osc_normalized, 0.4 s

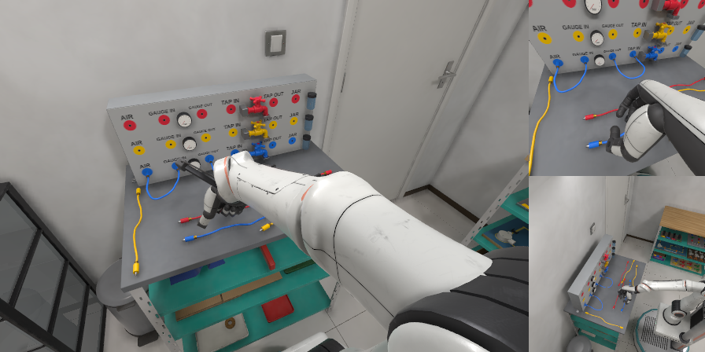R 529 79 50, 13 47 -87, 80 -57 -19, 11, tips 24 44 155, 25 90 157, 9 62 106, -14 57 94, -30 55 85. Base. Head -23 38. Camera 19 122 586, 72 -31 -62, -40 -92 0

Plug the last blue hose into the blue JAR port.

[-0.047, 0.089, -0.052, -0.022, -0.124, 0.384, 0.84, 0.000, 0.000, 0.000, 0.000, 0.000, 0.000, 0.000, 0.000, 0.000, 0.000, 0.000, 0.000, 0.000, 0.000, 0.000, 0.000, 0.000, 0.000, 0.000, 0.000]
